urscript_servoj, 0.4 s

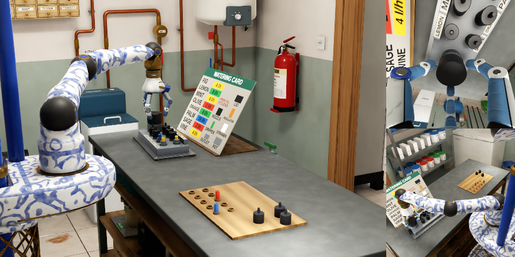R joints -69 73 -82 55 73 93 -152, 511 407 112, 0 1 -100, -97 24 1, 68, tips 0 -42 146, 37 21 146, -36 21 147. Torso joints 540. Base. Camera -233 -1672 620, 39 89 -25, 91 -41 -2
servoj([-1.2099, 1.2774, -1.4377, 0.9660, 1.2656, 1.6306, -2.6494])
rq_move(132)
set_thumb([0.000, -0.042, 0.146])
set_index([0.037, 0.021, 0.146])
set_middle([-0.036, 0.021, 0.147])
set_torso([0.540])
set_base([0.000, 0.000, 0.0000])

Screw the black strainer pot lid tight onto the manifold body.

servoj([-1.2073, 1.2701, -1.4187, 0.9600, 1.2422, 1.6222, -2.9521])
set_thumb([0.000, -0.043, 0.146])
set_middle([-0.037, 0.022, 0.147])
